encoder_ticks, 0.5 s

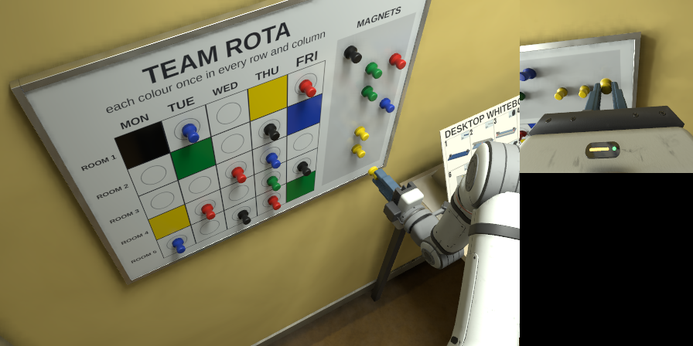R joints 23 55 117 -43 -83 -83, 677 -103 986, 94 33 -1, -1 1 -100, 19. Torso joints 576. Camera 19 246 1880, 63 -5 -78, -13 -99 -4
2315,2669,3374,1556,1102,1102,19,576

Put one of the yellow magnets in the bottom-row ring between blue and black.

2154,2650,3510,1722,1010,1028,18,576
